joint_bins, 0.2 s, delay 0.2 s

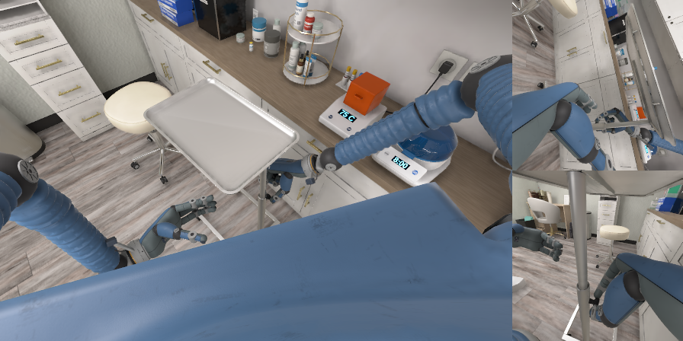R joints 73 46 46 92 -105 9 33, 515 -197 611, -23 40 -89, 86 51 0, 10, tips 24 47 198, 30 94 197, 11 72 101, -18 69 90. L joints 69 11 3 83 -78 87 98, 437 66 710, -20 -97 12, -90 23 38, 154, tips 26 17 196, 37 -167 199, 7 -168 200, -22 -169 194. Torso joints 317. Head -16 56. Camera 89 -21 1469, 54 -15 -83, -27 -96 0

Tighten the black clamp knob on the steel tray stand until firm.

121 139 136 132 125 140 115 37 129 123 128 127 137 128 128 126 131 128 127 132 128 128 128 128 128 128 128 255 128 128 128 128 128 128 128 128 128 128 128 128 128 128 128
